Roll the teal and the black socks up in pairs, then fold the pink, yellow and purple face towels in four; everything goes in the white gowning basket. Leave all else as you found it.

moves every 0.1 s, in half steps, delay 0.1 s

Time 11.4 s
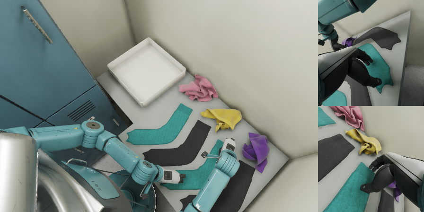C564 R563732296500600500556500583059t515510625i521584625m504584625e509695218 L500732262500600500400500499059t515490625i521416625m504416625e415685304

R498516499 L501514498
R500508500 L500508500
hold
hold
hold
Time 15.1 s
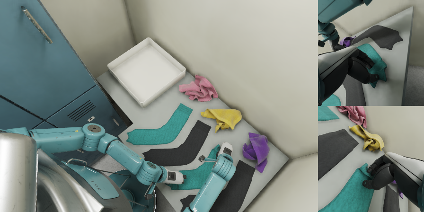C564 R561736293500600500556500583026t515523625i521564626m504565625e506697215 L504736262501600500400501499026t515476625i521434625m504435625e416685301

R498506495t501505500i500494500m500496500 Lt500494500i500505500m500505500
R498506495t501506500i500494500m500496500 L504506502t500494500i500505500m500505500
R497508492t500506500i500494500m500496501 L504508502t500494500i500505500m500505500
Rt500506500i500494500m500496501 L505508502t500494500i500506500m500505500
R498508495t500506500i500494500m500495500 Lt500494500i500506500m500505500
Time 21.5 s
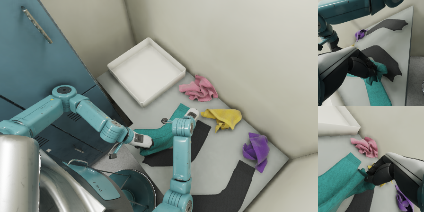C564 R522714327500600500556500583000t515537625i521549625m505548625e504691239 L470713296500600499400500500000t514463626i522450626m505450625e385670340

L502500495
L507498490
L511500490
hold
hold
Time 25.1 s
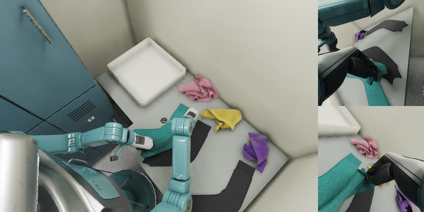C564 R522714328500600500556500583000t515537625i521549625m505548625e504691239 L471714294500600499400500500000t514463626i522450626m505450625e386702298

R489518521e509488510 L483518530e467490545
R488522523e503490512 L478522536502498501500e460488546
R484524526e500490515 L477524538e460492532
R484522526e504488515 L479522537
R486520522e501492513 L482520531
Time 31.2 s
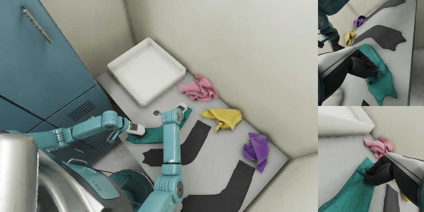C564 R512735345500600500556500583000t515537625i521549625m505548625e498687252 L459735316500600500400500499000t514463626i522450626m505450625e367703303

R502502505t500480500i500527501m499527501 L496502500t501520500i500475501m499473501
R504502506t500471500i500531501m500529501 L496502500t501529500i499470501m500469501
R504500506t500471500i499529498 L496500500t501533500i498475499m500479500
R505500504t500486499i499523495m500513499 L496500500t500516499i497478496m500485499
R503500503t500495499i499516495 L496500500t500505499i497484496m500490499
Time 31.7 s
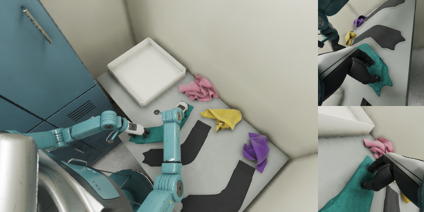C564 R513735346500600500556500583050t515513625i521578627m504577626e497686253 L458735316500600500400500499051t515487625i522422627m504420626e366703303

R503500503t500499500i500503499 L494500499i499494498m500496499
R502500505i501496502m500502500 L494500499t500499500i501503501m500501500
R504500506i501494503 L494500499i501506502m500503500
Rt500501500 L496500500i501505501
R503500503 L496500500i501503501
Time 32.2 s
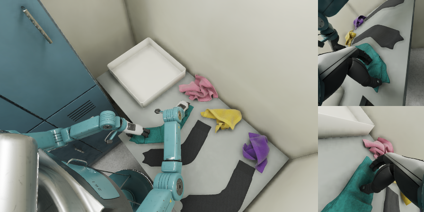C564 R513735348500600500556500583063t515508624i521587625m504585625e497685254 L456735316500600500400500499063t515491624i521412625m504414625e364703303

R502500505i500499500 L494500499
R504500506 L494500499
L496500500
R503500503 L496500500
R502500505 L496500500
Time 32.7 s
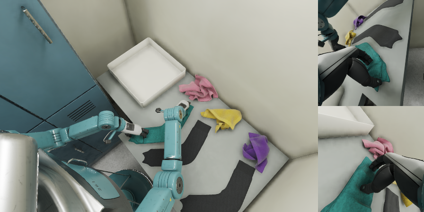C564 R514735349500600500556500583061t515509624i521585625m504585625e497684255 L455735316500600500400500499061t515491625i522415626m504415625e363703303

R504500506 L494500499
R502500505 L494500499
R503500503 L496500500
R503500503 L495500502
R505500504 L495502502
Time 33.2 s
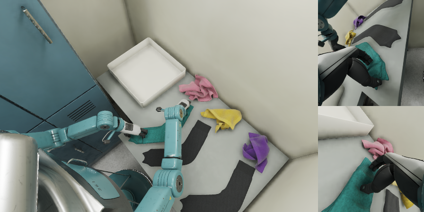C564 R515735350500600500556500583061t515509624i521585625m504585625e497683257 L453735316500600500400500499061t515491625i522415626m504415625e361703303

L496502500
L498500499
R500500500
hold
R500498500t500502500
R500490496t500501500i500499500m500499500
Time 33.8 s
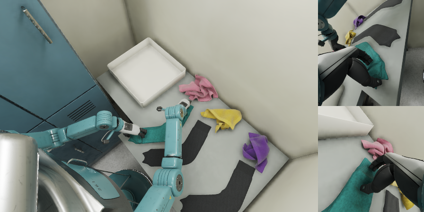C564 R516735350500600500556500583061t515509624i521585625m504585625e497682257 L453735316500600500400500499061t515491625i522415626m504415625e361703303

R502478490
R504460482
R505448478
R504456480
R502470486
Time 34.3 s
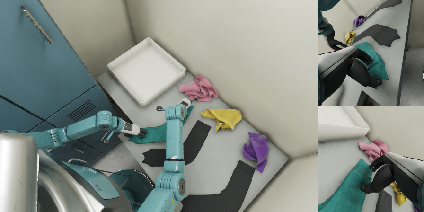C564 R516727347500600500556500583059t515509624i521584625m504584625e500684254 L453735316500600500400500499061t515491625i522415626m504415625e361703303

R501484494
hold
hold
hold
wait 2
R502500496
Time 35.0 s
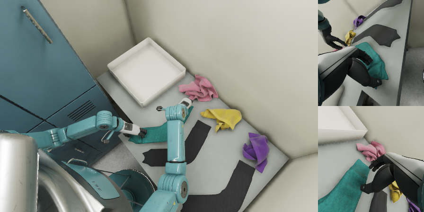C564 R516723345500600500556500583059t515509624i521584625m504584625e501684252 L453735316500600500400500499061t515491625i522415626m504415625e361703303

R508496486499500502500
R521490472499498506500e503516477
R535486456500496509500e499526467
R548484440501498507500e497532457
R564482423502498505500e497534448
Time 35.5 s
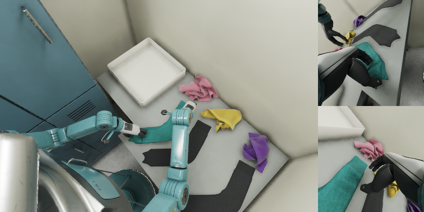C564 R521721338496600500555502584059t515509624i521584625m504584625e502687248 L453735316500600500400500499061t515491625i522415626m504415625e361703303

R577482405e496534444
R582482394501502498500e495532441
R579482390498502495500e494528443
R570486395497502492500e494522449
R555490410497502492500e494516458
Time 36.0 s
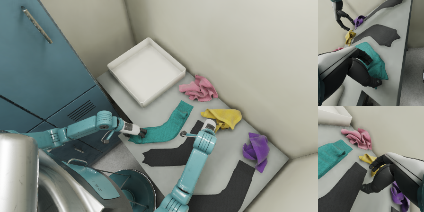C564 R541716312496600502555501583059t515509624i521584625m504584625e501696233 L453735316500600500400500499061t515491625i522415626m504415625e361703303

R536492437496502494500e497510472
R519496467497502497500e499504487
hold
hold
hold
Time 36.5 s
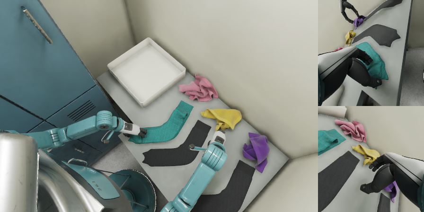C564 R548715300500600500556500583059t515509624i521584625m504584625e500698226 L453735316500600500400500499061t515491625i522415626m504415625e361702303

hold
hold
R499498502
hold
R499500502
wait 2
L500496500t500498500i500502500m500502500
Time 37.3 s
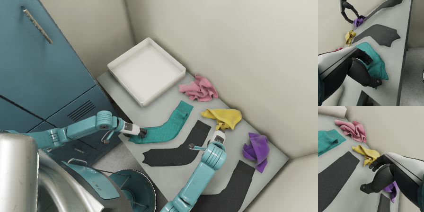C564 R548714301500600500556500583059t515509624i521584625m504584625e500698227 L453735316500600500400500499061t515491625i522415626m504415625e361703303

L500492500500498500500t500493500i500507500m500508500
L499486502t500489500i500511500m500512500
L499480502501498498500t500489500i500512500m500512500
L499480502501496498500t500499500i500502500m500501500
L497486503500496500500t501490498i499507498m500503499
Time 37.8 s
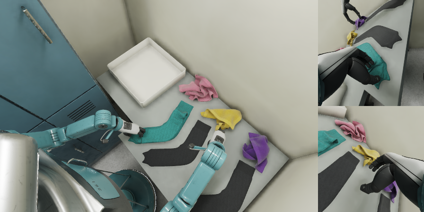C564 R548714301500600500556500583059t515509624i521584625m504584625e500698227 L453732316501600500400501497038t515480625i521427626m504427625e361702303

L495492502500496500500t500498500i500503500m500503500
L490496502500494500500t500497500
L487502499500494500500t500493499i500505500m500503500
L486506498500494500500t500499500i499500500m500501500
L490510498i500499500
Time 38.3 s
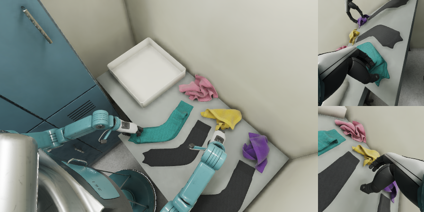C564 R548714301500600500556500583059t515509624i521584625m504584625e500698227 L450730317500600500400500492027t516474624i521432625m504430625e359703302

L494514499
L497518501
L497518501
L500516500
L500512500
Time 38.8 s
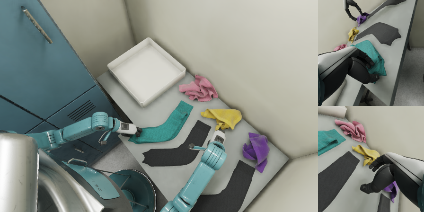C564 R548714301500600500556500583059t515509624i521584625m504584625e500698227 L449734317500600500400500491031t515476624i521430625m504430625e357703301

hold
Li500499500m500499500
hold
hold
Lm500499501
Li500498500
L498504499
hold
L500506500
Li500499501
L500504500
hold
hold
Li499498501m501498501
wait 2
Li500498500
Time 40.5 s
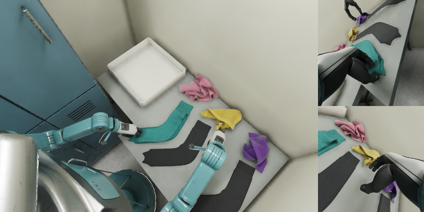C564 R548714301500600500556500583059t515509624i521584625m504584625e500698227 L449735317501600500400501491031t515476624i521430626m505430625e357703300

Le505506489
Lm500498500e513512471
Lm499498500e518514460
hold
Li501498500
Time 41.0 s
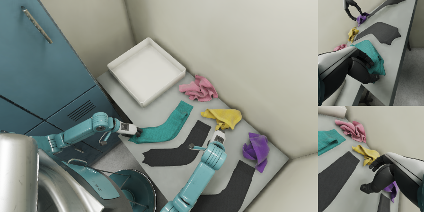C564 R548714301500600500556500583059t515509624i521584625m504584625e500698227 L449735316501600500400501491031t515476624i521430626m504429625e358705295

Lm500499501
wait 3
L498506499501500498500
L498506499501500492500i500499500
L496506498500500489500m500500501
L496506498500500489500
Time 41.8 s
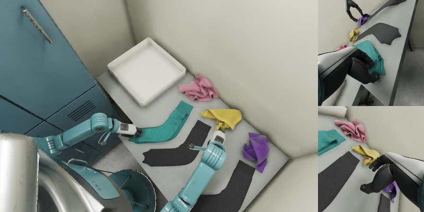C564 R548714301500600500556500583059t515509624i521584625m504584625e500698227 L449735317505600501401505491031t515476624i521430625m504429625e357705294

L498506499500500491500
L498504499501500492500
Lm500499500
hold
L500504500
